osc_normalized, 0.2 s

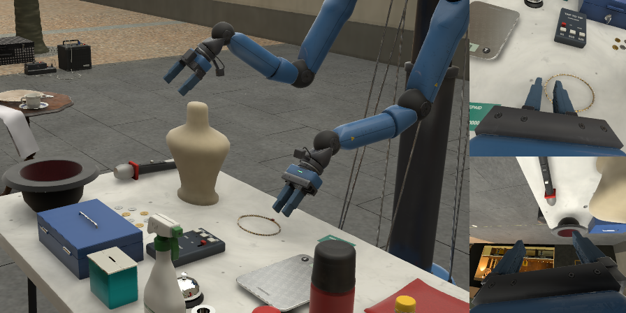R 672 -384 300, 70 -20 -69, 8 98 -19, 94. L 685 167 68, 74 5 -67, 7 -100 0, 25. Camera 1755 1366 762, -57 -75 -32, -80 60 1

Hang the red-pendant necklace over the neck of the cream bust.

[0.000, 0.000, 0.000, 0.000, 0.000, 0.000, -1.00, 0.089, 0.011, -0.151, 0.000, 0.000, 0.000, 0.47]
